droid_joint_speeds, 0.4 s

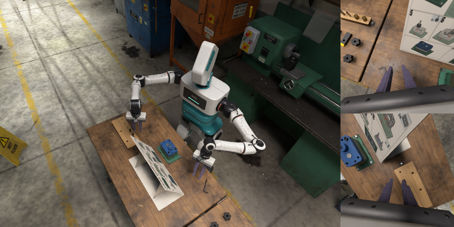R joints 95 31 -81 80 -88 102 7, 533 -176 1031, 0 0 -100, 66 -75 0, 30. L joints 82 68 -73 115 -106 90 58, 487 341 1000, 33 8 -94, 22 -98 0, 32. Torso joints 378. Base. Camera 1111 630 2310, -50 -44 -75, -69 72 4

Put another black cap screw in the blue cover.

[-0.27, 0.24, -0.09, 0.03, -0.18, -0.28, 0.12, 0.76, 0.00, 0.00, 0.00, 0.00, 0.00, 0.00, 0.00, 0.75, 0.000, 0.000, 0.000, 0.000]
